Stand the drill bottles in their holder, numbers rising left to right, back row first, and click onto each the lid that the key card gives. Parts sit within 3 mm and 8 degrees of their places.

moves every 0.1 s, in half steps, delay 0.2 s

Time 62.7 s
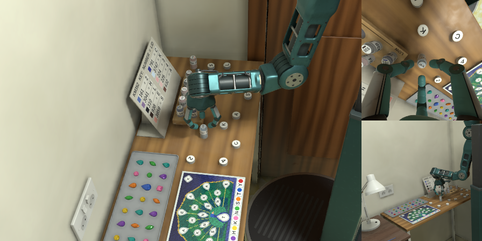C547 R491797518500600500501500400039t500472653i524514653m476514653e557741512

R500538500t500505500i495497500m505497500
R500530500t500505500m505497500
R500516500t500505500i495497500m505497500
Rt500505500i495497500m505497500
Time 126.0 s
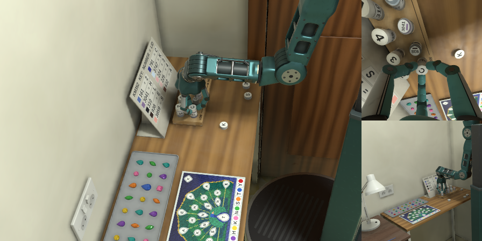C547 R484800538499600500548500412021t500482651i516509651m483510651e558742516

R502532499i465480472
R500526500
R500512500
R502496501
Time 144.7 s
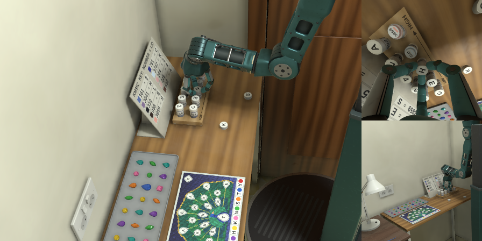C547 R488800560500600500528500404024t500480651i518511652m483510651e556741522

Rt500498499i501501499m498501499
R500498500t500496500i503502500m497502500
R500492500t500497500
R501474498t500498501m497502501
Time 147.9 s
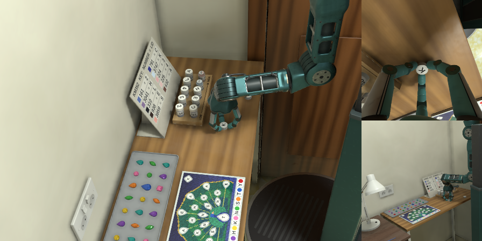C547 R509812528500600500522500402024t500480652i518510652m482510652e577743515

R499458504
R496440513500502500500
R489430528500504500500
R479434548500504500500
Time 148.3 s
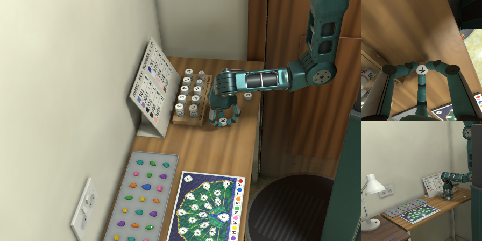C547 R508804529500600500521500402022t500481652i517510652m483510652e578743515

R472448567500504500500
R466464580500504500500
R464476585
R463486587
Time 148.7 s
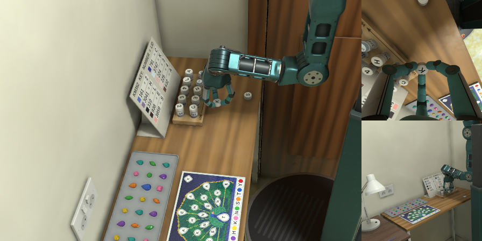C547 R504793540500600499518499402022t500481652i517510652m483510652e573743515

R463494587502498501500
R467498582
R469500574502496501500
R473500561502496501500
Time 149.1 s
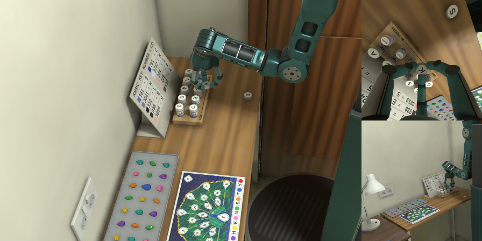C547 R495790561500600499519499402022t500481652i517510652m483510652e559742521

R480500544502496501500
R491500522
hold
R500498500
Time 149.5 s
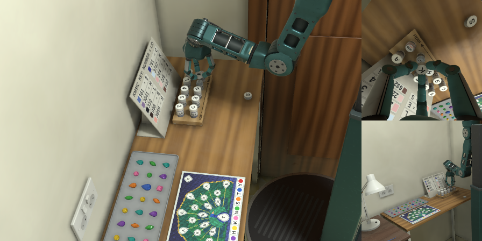C547 R491790571500600500521500402022t500481652i517510652m483510652e553740525

hold
R500502500
R500518500
R500534500
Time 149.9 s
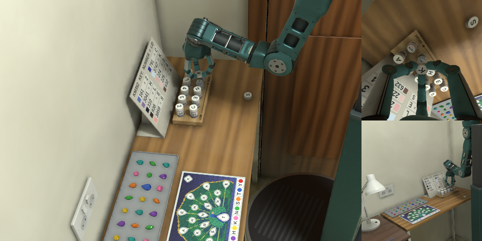C547 R491790571500600500521500402022t500481652i517510652m483510652e553740525

R500534500
R500526500
R500520500
R500516500
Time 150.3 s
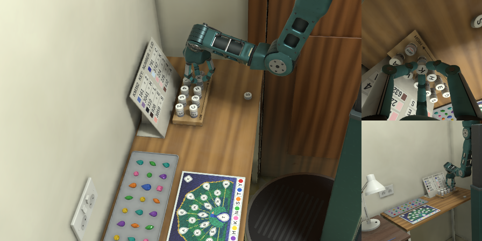C547 R490797571500600500521500402022t500481651i517510652m483510652e554740525

R501510498
hold
hold
R500502500
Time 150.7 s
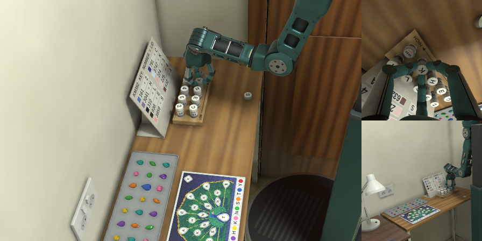C547 R491799571500600500521500402022t500481651i517510652m483510652e554740525

R500504500t500512495i483490491m516492492
R500508500t500521489i472484481m527485483
R500516500t500528483i465480471m534481473
R501526498m534481473
R502532499
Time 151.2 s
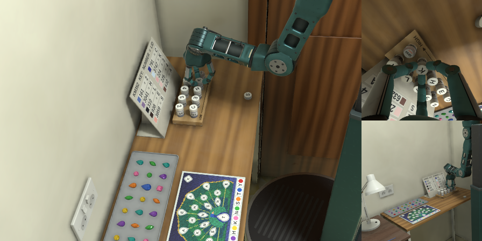C547 R490799571499600501521501402021t500482651i516510651m484509651e554740525

R501530498i466480473
Ri466480474
R501512498
R502496499
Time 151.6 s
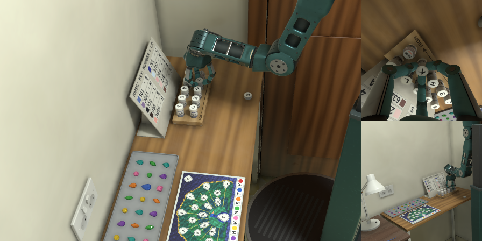C547 R490801571498600501521502402020t500482651i517510650m485509650e553740525

R502490501
R502486499
R502486499
Ri465480472m533481474
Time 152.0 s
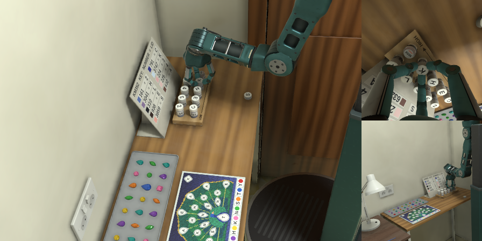C547 R490799571500600500521500402021t500482651i517510651m485509650e554740525

hold
R498500499
R498502499t500521489i472484481m526485482
R500506500t500507497i489494495m510494495
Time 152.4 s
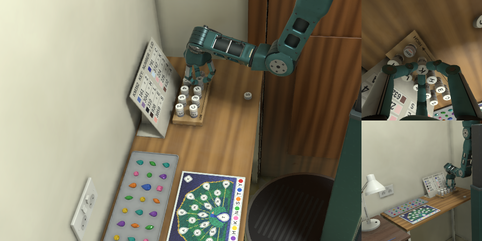C547 R491798571500600500521500402021t500482651i517510651m485509650e554740525

R500512500t500499500i500500501m500500501
Rt500499500i501501500m499500500
R500502500t500499499i501501499m499500499
Rt500498499i501501499m499501499
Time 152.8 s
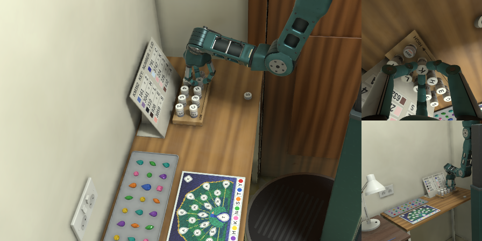C547 R491799571500600500521500402024t500480651i518511652m483510652e554740525

Rt500497499i503502499m497501499
R500498500t500497500i503502500
R500492500m497502500
R504472499t500497501i502501501m497502501
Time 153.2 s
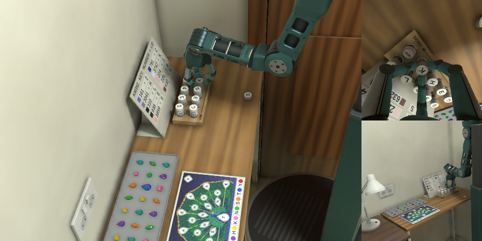C547 R491800571500600500521500402029t500477650i521512651m481511651e554740525

R514458496500504500500t500497502i502501501m497502502
R545470488500512500500
R579488482500522500500t500498501m498501501
R599498477498528499500
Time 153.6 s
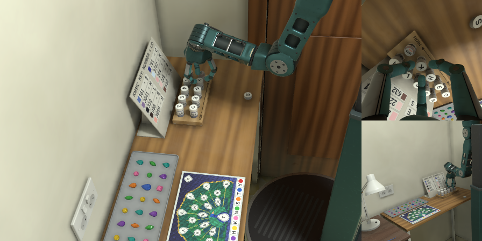C547 R492794571499600500520500402035t500474651i523513652m478513651e555741524

R606500475499532498500
R604506475501534498500
R599514477500534500500
R587530480500532500500
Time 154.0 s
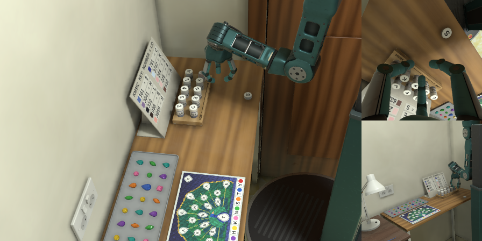C547 R514793566500600500497500400038t500472652i523514652m476514652e573743515

R572546484499528498500
R545554490499518498500
R518550495501508498500
R505530497
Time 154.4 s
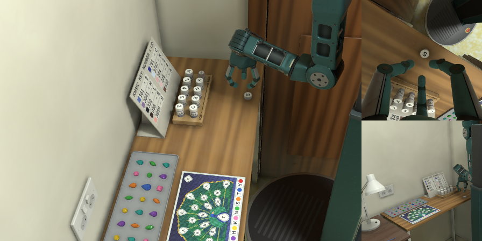C547 R532800562500600500475499403039t500472652i523514652m476514652e584743509

R500510500500500500500
hold
hold
R500514500
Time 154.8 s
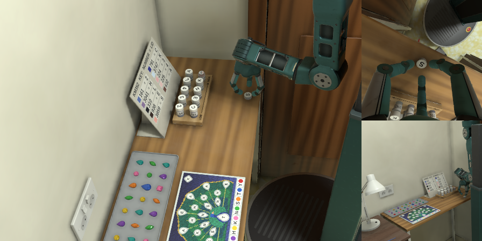C547 R533806561500600500473500404039t500472652i523514652m476514652e584743509

R498528499t500503500i498499500m502499500
R498532499t500505500i496498500m504498500
R500528500t500505500
R500516500t500505500i496498500m504498500
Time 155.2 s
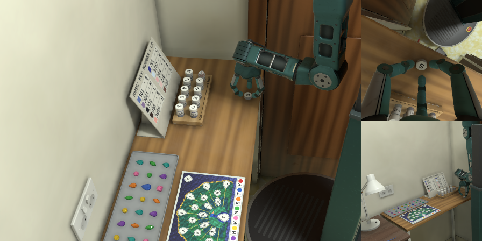C547 R533809561500600500473500404036t500474652i523513652m477513652e583743509

Rt500505500i496498500m504498500
Rt500505500i496498500m504498500
Rt500505500i496498500m504498500
Rt500502499i498499499m502499499
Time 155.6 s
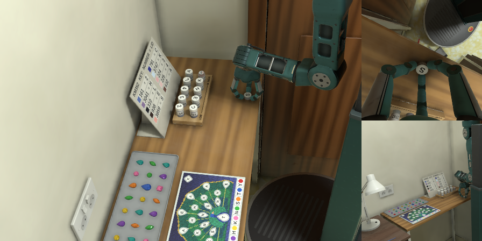C547 R533812561500600500473500404026t500480653i519511652m481511653e583743509

Rt500506497i492496496m507496496
R501502498t500510495i487493493m512493493
R501494498t500511495i486492493m514492493
R500472500
R494450505m513493494
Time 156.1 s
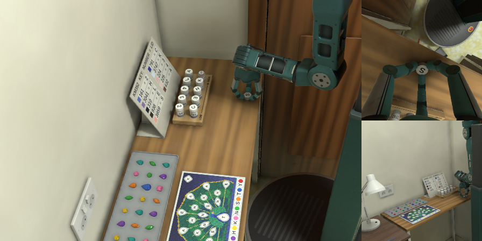C547 R533812561500600500473500404023t500481652i517510652m483510652e583743509

R480432511500496500500
R460422521500494500500
R436432533500492500500
R418452542500490500500
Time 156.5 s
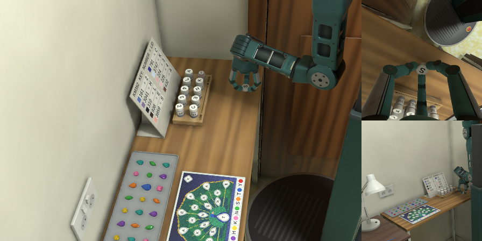C547 R529798564499600500475500403022t500481652i517510652m483510652e580743511

R408470550500490500500
R403484550500490500500
R408494548500492500500
R415496546500494500500
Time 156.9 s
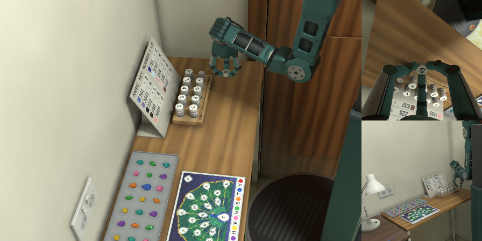C547 R509790574500600500483500401022t500481652i517510652m483510652e562742522

R430498538500496500500
R448500526500496500500
R471500514
hold
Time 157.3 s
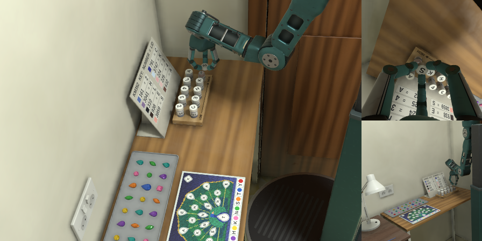C547 R494790582501600500487500401022t500481652i517510652m483510652e548738531

hold
hold
R502518501
R503536503
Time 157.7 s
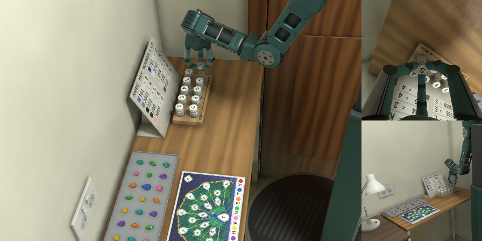C547 R493790582500600500487500401022t500481652i517510652m483510652e547737531

R504536501
R500526500
R500520500
R500516500
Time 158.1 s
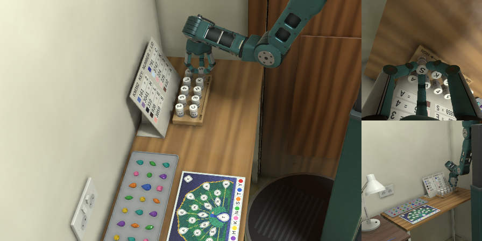C547 R493797582500600500487500401022t500481652i517510652m483510652e547737531

R500510500
hold
hold
R500510500t500518491i479487487m521487487
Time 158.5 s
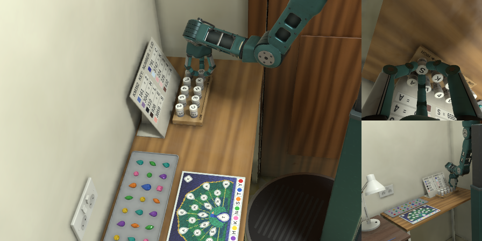C547 R493799583500600500487500401022t500481652i517510652m483510652e547737531

R500518500t500528483i468481475m532481475
R500526500500500500500t500529481i465479472m534480473
R502534499
R502532499
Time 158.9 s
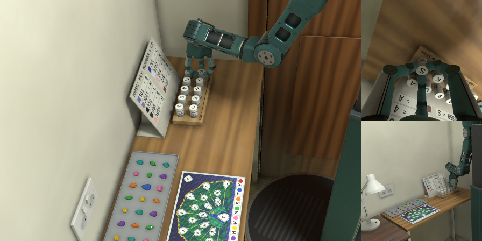C547 R493800583500600500487500401020t500483651i517510651m484509650e547737532

R502528499
R502514499t500528483
R502498499
R502490501
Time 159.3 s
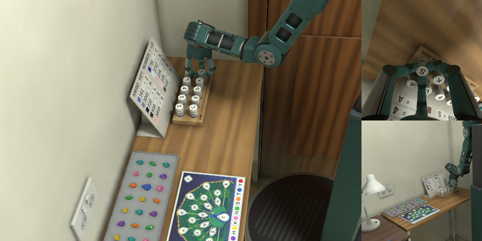C547 R493800583499600501487501401020t500483651i517510651m484509650e547737531

R502486501
R502486499
hold
hold
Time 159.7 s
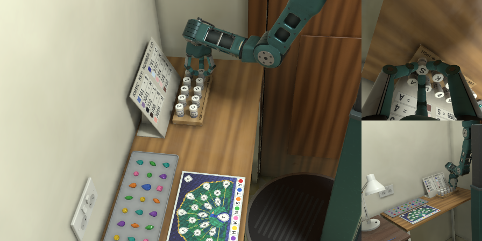C547 R493798582500600500487500401020t500483651i517510651m484509650e547737531

hold
hold
hold
R500506500t500515493i480489489m519489489
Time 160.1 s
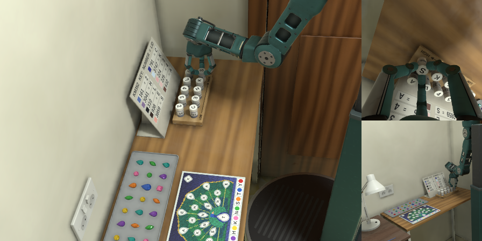C547 R493798582500600500487500401020t500483651i517510651m484509650e547737531

R500512500t500501500i499500500m501500500
R500510500t500499500i501500500m499500500
Rt500499500i501500500m499501500
R500502500t500498499i501500499m499500499
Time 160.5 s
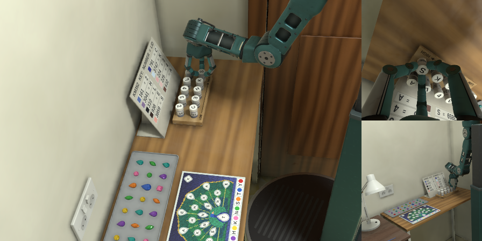C547 R493799582500600500487500401024t500481652i519511652m482510651e547737531

Rt500498499i501501499m499501499
R500498500t500494500i504502500m495503500
R500492500t500494501i505503501m494504501
R500472500i504502501m496503502
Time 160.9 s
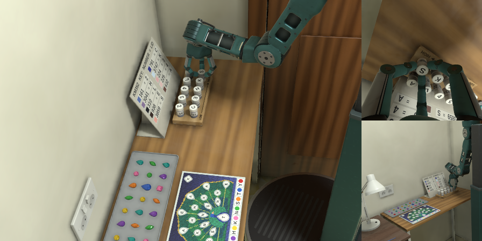C547 R493799582500600500487500401029t500478651i520512651m481511651e547737531

R504450499
R511426499500496500500t500499501
R523414499500494500500t500496500i503502500m497502500
R545414495500488500500t500491500i508504500m492504500
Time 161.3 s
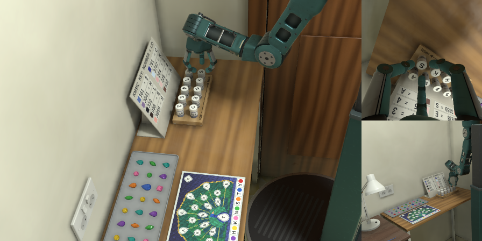C547 R494789582500600500488500401038t500473652i524514652m476514652e548738531

R569426492500482500500t500486500i512507500m488507500
R584448492500480500500t500483500i515508500m485508500
R588468491499480498500t500487500
R576484491499484498500i507504500m493504500
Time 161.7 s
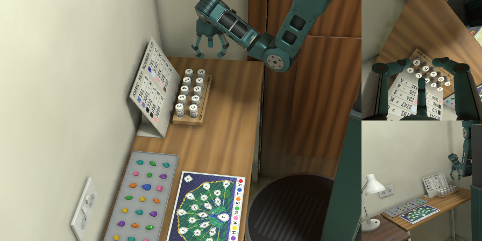C547 R507773581499600501499501400065t500459652i535520652m465520653e557741527

R558494494500488500500
R530500498
R508500500
R500500500
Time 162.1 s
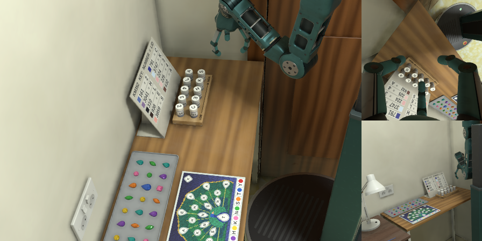C547 R520771580499600500509501400079t500452652i541524652m459524653e566743523

hold
hold
hold
hold
hold
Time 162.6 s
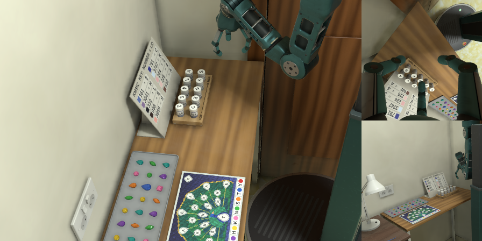C547 R520771580499600500508500400080t500452652i541524652m459524653e566743523

hold
hold
hold
hold
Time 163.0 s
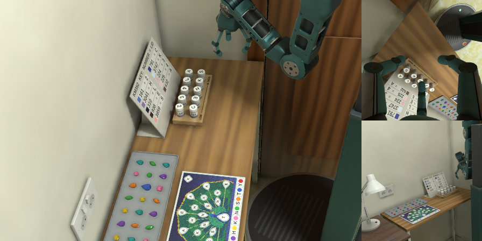C547 R520771580499600500508500400080t500452652i541524652m459524653e566743523

hold
hold
hold
hold
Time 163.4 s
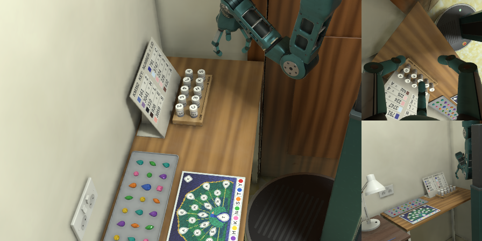C547 R520771580499600500508500400080t500452652i541524652m459524653e566743523

done
